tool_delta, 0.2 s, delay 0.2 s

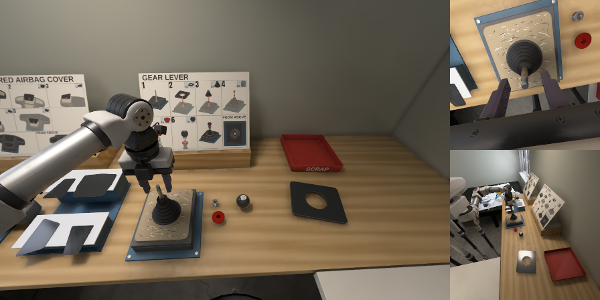R -181 397 324, 1 100 0, 100 -1 5, 48. Base. Camera 576, 0 63 77, 100 0 0

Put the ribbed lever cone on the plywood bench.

R500500546500500500500 B500500500
